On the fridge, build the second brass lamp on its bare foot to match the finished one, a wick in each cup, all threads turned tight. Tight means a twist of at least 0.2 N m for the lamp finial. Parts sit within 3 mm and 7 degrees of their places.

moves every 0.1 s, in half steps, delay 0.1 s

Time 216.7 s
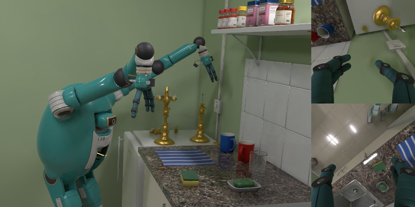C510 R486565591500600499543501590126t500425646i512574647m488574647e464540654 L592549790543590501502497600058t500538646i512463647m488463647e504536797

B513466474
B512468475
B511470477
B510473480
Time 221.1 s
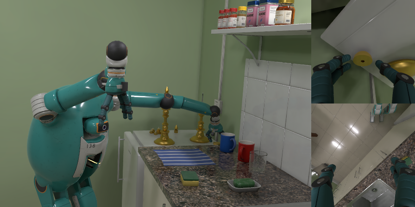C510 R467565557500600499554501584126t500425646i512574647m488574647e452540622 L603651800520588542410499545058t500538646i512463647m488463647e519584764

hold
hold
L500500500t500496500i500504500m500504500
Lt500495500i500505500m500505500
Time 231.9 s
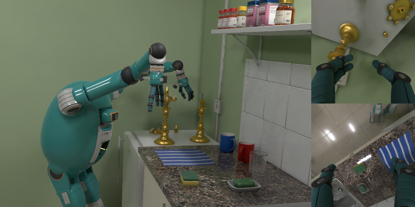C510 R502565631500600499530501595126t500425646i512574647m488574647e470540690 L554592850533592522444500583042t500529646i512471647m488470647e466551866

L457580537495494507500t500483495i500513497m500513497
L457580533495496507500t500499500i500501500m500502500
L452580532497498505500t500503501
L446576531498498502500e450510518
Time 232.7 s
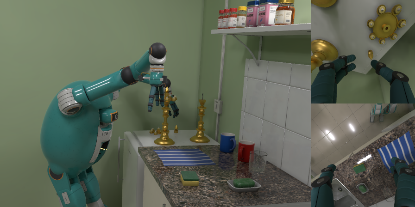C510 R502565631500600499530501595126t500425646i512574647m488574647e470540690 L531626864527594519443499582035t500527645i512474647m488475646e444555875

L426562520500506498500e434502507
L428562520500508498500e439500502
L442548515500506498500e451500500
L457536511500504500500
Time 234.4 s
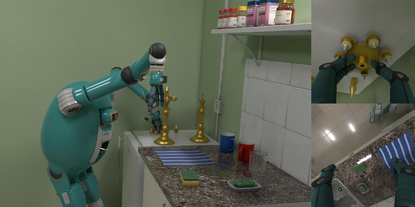C510 R502565631500600499530501595126t500425646i512574647m488574647e470540690 L511651870529594517448500586036t500527645i512474647m488474646e434555876

Lt500495500i500505500
Lm500505500
Lt500495500i500505500m500505500
Lt500495500i500505500m500504500
Lt500495500i500505500m500504500
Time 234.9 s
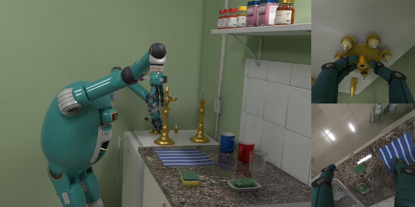C510 R502565631500600499530501595126t500425646i512574647m488574647e470540690 L511651870529594517448500586024t500521645i512480647m488479646e434555876

Lt500495500i500505500m500505500
Lt500501500i500505500
Lt500501500i500505500m500499500
Lt500495498i500503499m500503499
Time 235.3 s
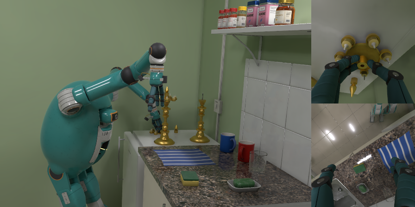C510 R502565631500600499530501595126t500425646i512574647m488574647e470540690 L511651869529594517448501586019t500520646i512485647m488482647e434555876

Lt500484494i500509496m500510496
Lt500476489i500515493m500517493
Lt500482492i500512495m500514495
Lt500483493
Lt500481491i500513494m500516494
Lt500479490i500515494m500518493
Lt500480491i500514494m500517494
Lt500479490i500515494m500518493
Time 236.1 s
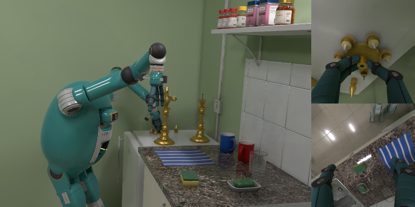C510 R502565631500600499530501595126t500425646i512574647m488574647e470540690 L511651870529594517448501585014t500516645i512486646m488483646e434555876

Lt500483493i500511496m500514495
L502498500
hold
hold
L502498500
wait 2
L502474500
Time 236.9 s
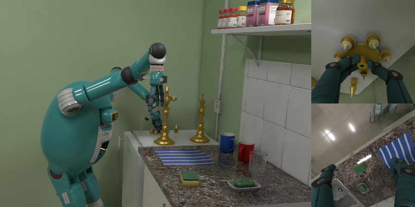C510 R502565631500600499530501595126t500425646i512574647m488574647e470540690 L511651870529594517448500586014t500516645i512486646m488483646e434555876

L506448499
L519424495t500481491i500513494m500517493e480504501
L533406489502498500500t500479490i500515494m500519492e494506501
L546400484t500477489i500516493m500521491e514502500
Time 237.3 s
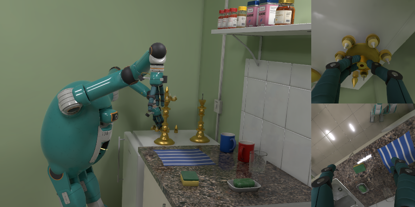C510 R501565631500600499530501595126t500425646i512574647m488574647e470540690 L514639869529594517448500585014t500516645i512487646m488483647e431555876

L552408483500498500500
L558410483
L556414485500496500500
L558414485
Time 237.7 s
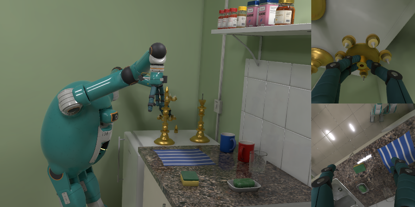C510 R502565631500600499530501595126t500425646i512574647m488574647e470540690 L526619866529594518447500585013t500515645i512487646m488483647e440554875

L558414483502496500500
L556414483
L556412483500498498500
L556412483500496498500
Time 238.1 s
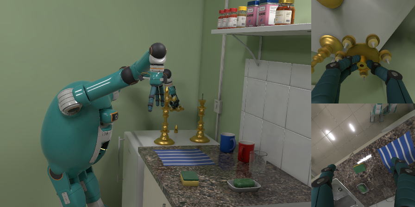C510 R502565631500600499530501595126t500425646i512574647m488574647e470540690 L539601862528594519444500583013t500515645i512487646m488483647e453552872

L556414483
L558414483502498500500
L558412485502496500500e572480458
L556412483
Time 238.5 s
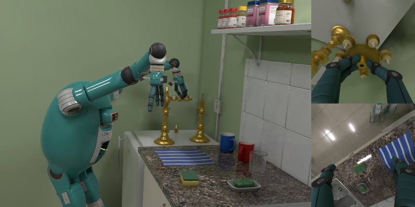C510 R502565631500600499530501595126t500425646i512574647m488574647e470540690 L552583859527594520442500582013t500515645i512487646m488483647e469550864

L554414483502498498500
L544434487
L531450491502498498500
L514472496
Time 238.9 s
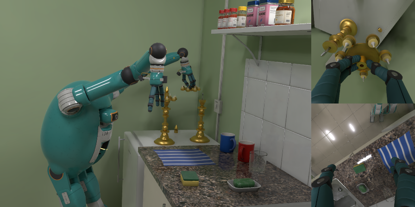C510 R502565631500600499530501595126t500425646i512574647m488574647e470540690 L563567856527594521441499581013t500515645i512487646m488483647e481545853

hold
L498496500
L500496500500500500500
hold
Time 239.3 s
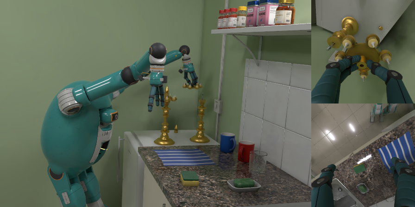C510 R502565631500600499530501595126t500425646i512574647m488574647e470540690 L564565855528594521441500580013t500515645i512487646m488483647e482544852

Lt500478489m500522490
L498496498
hold
L504496489
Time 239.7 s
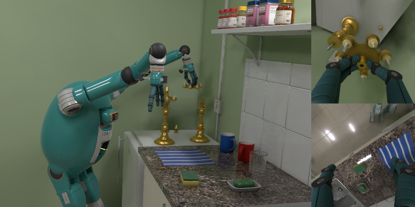C510 R502565631500600499530501595126t500425646i512574647m488574647e470540690 L564565855528594521441499580013t500515645i512487646m488483647e482544852

L518496473498498500500
L533496454498498502500
L545496438496498503500
L546496436496500503500
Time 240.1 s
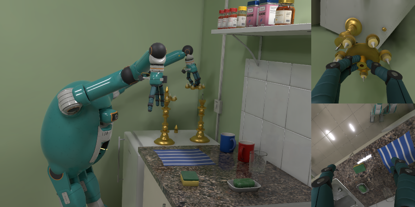C510 R502565631500600499530501595126t500425646i512574647m488574647e470540690 L571565846526595520439500580013t500515645i512487646m488483647e489543844

L541496443498500502500
L533496452498498502500
L526500459
L518506471498500500500
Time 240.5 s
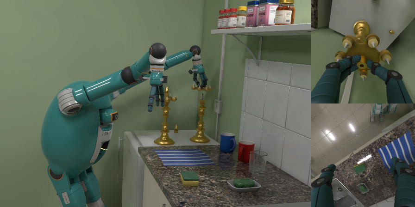C510 R502565631500600499530501595126t500425646i512574647m488574647e470540690 L579566835524595518439500579013t500515645i512487646m488483647e497542831

L510516486
L503520495
L498520500
L496518501
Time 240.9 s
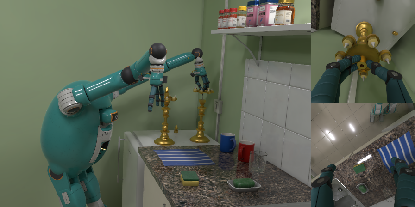C510 R502565631500600499530501595126t500425646i512574647m488574647e470540690 L580570833524596518439501579013t500515645i512487646m488483647e498544832

L498520498
L500524498
L500530498
L498528498
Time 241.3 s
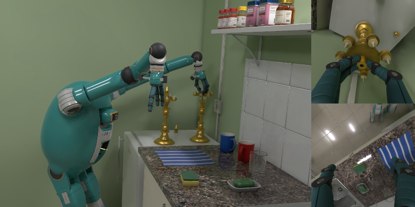C510 R502565631500600499530501595126t500425646i512574647m488574647e470540690 L580577833524596518439500579013t500515645i512487646m488483647e497547835

L498520498
L498516498t500489495i500508497m500512495
L498510498t500499500i500501500m500501500
L500502498t500501500i500498500m500499500
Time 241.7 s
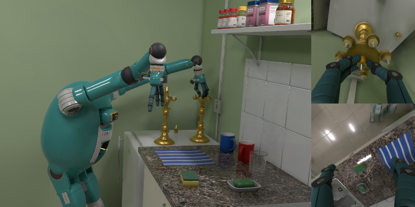C510 R502565631500600499530501595126t500425646i512574647m488574647e470540690 L580581833524596517439501579014t500516645i512487646m488483647e497549838

Lt500502500i500497500m500497500
Lt500503499i500496500m500496500
Lt500507499i500490500m500492499
Lt500510500i500489501
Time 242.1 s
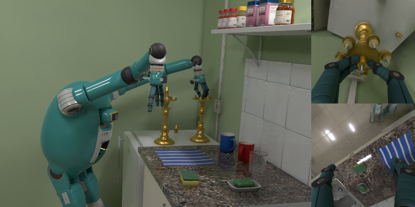C510 R502565631500600499530501595126t500425646i512574647m488574647e470540690 L580581833524596517439501579023t500520645i512483646m488478647e497549838

Lt500508501m500495500
Lt500504500
L498500502t500501500i500498500
hold
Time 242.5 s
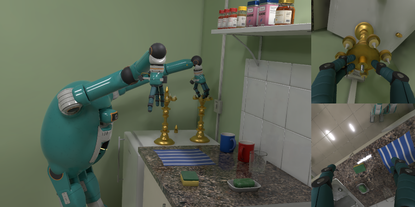C510 R502565631500600499530501595126t500425646i512574647m488574647e470540690 L580581833524596517439501579037t500528645i512474647m488473647e497549838

hold
hold
L495472505500502500500i500499500
L486448512500506500500
L463444532500516500500e466474530
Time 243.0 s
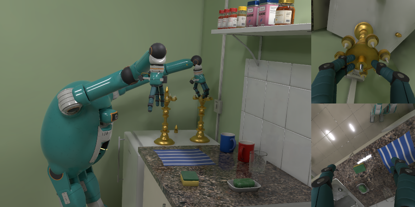C510 R502565631500600499530501595126t500425646i512574647m488574647e470540690 L579577834524596517440501580037t500528645i512473647m488473647e496547838

L440454556502526500500
L430478570500532502500
L431508572499534504500
L444542566496534511500
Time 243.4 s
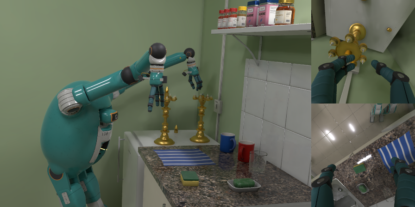C510 R501565631500600499530501595126t500425646i512574647m488574647e470540690 L566570846527596512458500591038t500528645i512473647m488473647e482546853

L458566555493530517500
L471584545493526521500
L480594542494524523500
L482596539495522521500
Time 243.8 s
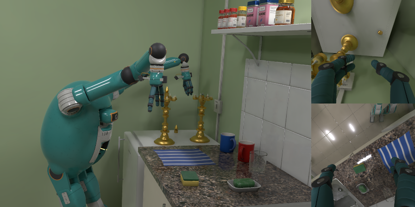C510 R502565631500600499530501595126t500425646i512574647m488574647e470540690 L558586858515599504479500598038t500528645i512473647m488473647e478551859

L480596538499520516500
L476594540500520512500
L472594543499520508500
L473592545499518504500
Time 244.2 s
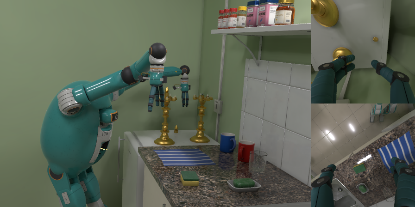C510 R502565631500600499530501595126t500425646i512574647m488574647e470540690 L553607867504600501495499600038t500528645i512473647m488473647e476556863

L473592545500518502500
L471592545500518502500
L472588543500518502500
L477570534500514502500
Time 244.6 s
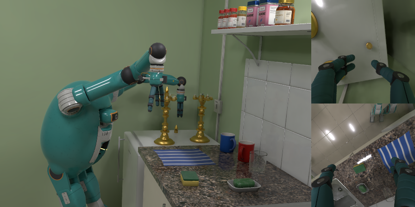C510 R502565631500600499530501595126t500425646i512574647m488574647e470540690 L546628877501600501509499600038t500528645i512473647m488473647e472560866

L484550525500510502500
L492526513
L497508505
hold
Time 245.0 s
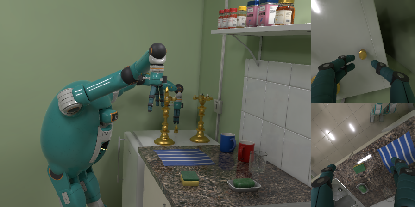C510 R502565631500600499530501595126t500425646i512574647m488574647e470540690 L543637882500600501515499599038t500528645i512473647m488473647e472561866

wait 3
L502500500
L502500498
hold
hold
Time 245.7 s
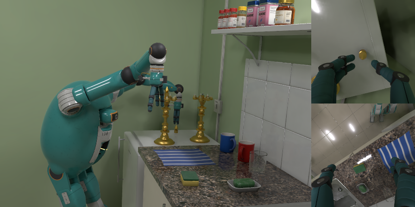C510 R502565631500600499530501595126t500425646i512574647m488574647e470540690 L543637882500600501515499599038t500528645i512473647m488473647e472561866

hold
L500516500
L500534500
L500550500e512508496
L502556500
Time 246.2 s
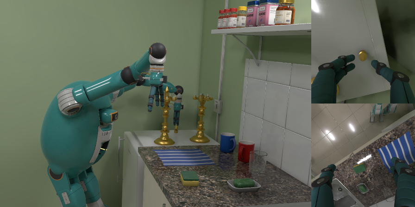C510 R502565631500600499530501595126t500425646i512574647m488574647e470540690 L543642882500600501515499599038t500528645i512473647m488473647e474563866

L502548500
L498542500
L500524500
L500514500
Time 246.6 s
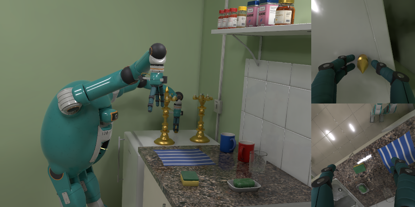C510 R502565631500600499530501596126t500425646i512574647m488574647e470540690 L543652882500600501515499599038t500528645i512473647m488473647e476566865

hold
L500502500
Lt500496500i500505500m500505500
Lt500495500
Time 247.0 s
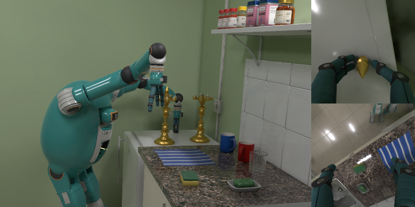C510 R502565631500600499530501595126t500425646i512574647m488574647e470540690 L543654882500600501515499599037t500528645i512473647m488473647e476566865

Li500505500m500505500
Lt500495500i500505500m500505500
Lt500495500i500505500m500505500
Li500505500m500505500
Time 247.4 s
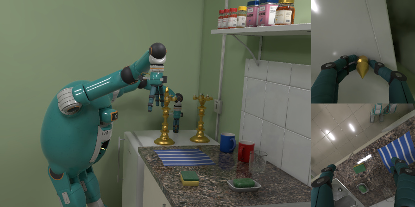C510 R502565631500600499530501595126t500425646i512574647m488574647e470540690 L543654882500600501515499599025t500522645i512479647m488479647e476566865

Lt500495500i500505500m500505500
Lt500501500i500505500m500506500
Lt500494498i500505498m500505498
Lt500481492i500514494m500514494
Lt500468483i500522489m500522489
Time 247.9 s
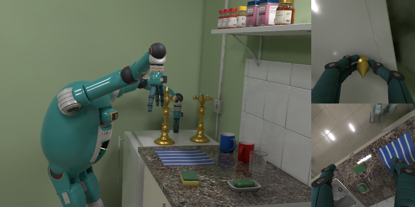C510 R502565631500600499530501595126t500425646i512574647m488574647e470540690 L543654882500600501515499599018t500519645i512484646m488484647e476566865

Lt500467481i500525488m500524488
Lt500467481m500525488
Lt500468482i500526488
hold
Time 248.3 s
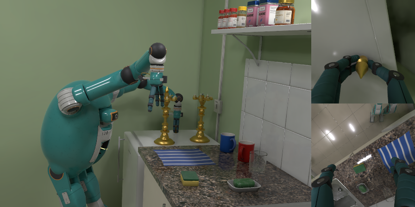C510 R502565631500600499530501595126t500425646i512574647m488574647e470540690 L543654882500600501515499599016t500517644i512484646m488485646e476566865

hold
L496472503500498500500
L489444506500492498500
L476422512500482498500
L464410516500472500500
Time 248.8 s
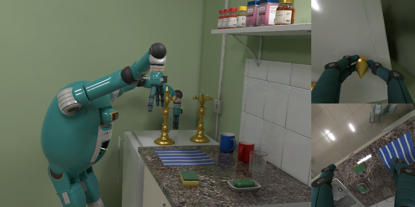C510 R502565631500600499530501595126t500425646i512574647m488574647e470540690 L541643883501600501508499600016t500517644i512484646m488485646e471561867

L459404521500468500500
L455408523500466500500
L455410523500464500500
L455408521500462500500
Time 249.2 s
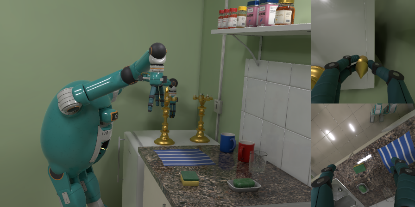C510 R502565631500600499530501595126t500425646i512574647m488574647e470540690 L531623888501600502482499598016t500517644i512484646m488485646e458554871

L455408521500464500500
L453408522500464500500e457490507
L453408520498464500500
L453410520498464500500
